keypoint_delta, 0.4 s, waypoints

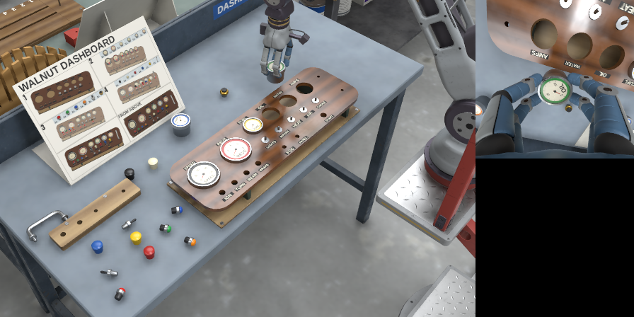R 111 1051 1309, 1 100 0, -43 1 -90, 38, tips 19 -26 146, 18 28 146, -18 31 146, -18 -30 146. Base. Camera 1184, 0 74 67, 100 0 0

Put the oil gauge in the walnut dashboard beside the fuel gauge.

R486494399467501490532500509t500516495i500476492m500475493r500526492 B500500500
